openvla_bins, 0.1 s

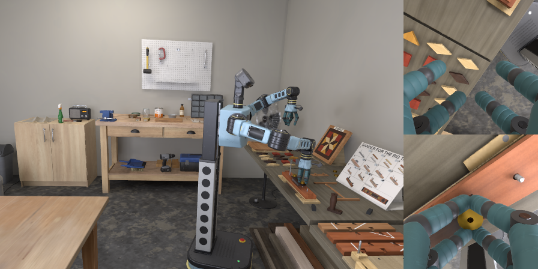R 588 269 1622, -4 98 21, -51 16 -84, 0, tips 19 -6 131, 19 5 131, -19 7 130, -19 -4 131. L 613 -78 1952, -4 98 21, -84 8 -54, 48, tips 19 32 131, 19 -32 131, -19 -13 131, -19 12 131. Base. Camera 660, 4 -98 -21

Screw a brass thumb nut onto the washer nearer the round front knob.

128 128 128 125 171 138 0 128 128 128 128 128 128 128 128 128 128 128 128 128 128 128 128 128 128 110 128 128 128 128 128 128 128 128 128 128 128 128 128 128 128
